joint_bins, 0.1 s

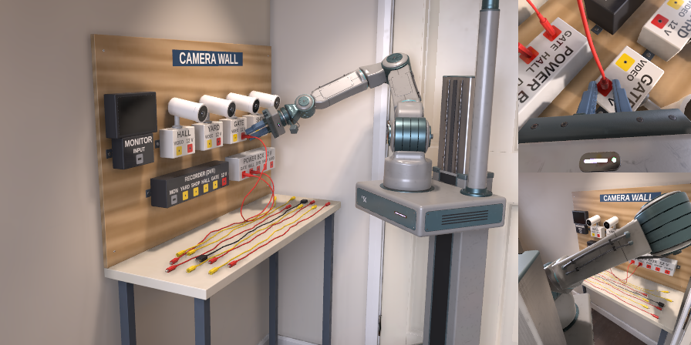R joints 122 57 77 117 -27 2 17, 415 -461 297, 87 -22 -44, 49 48 73, 23. Torso joints 539. Base. Camera 1076 1418 542, -34 -92 -19, -94 35 0

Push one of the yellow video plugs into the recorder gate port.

141 125 135 140 128 127 128 53 128 128 128 128
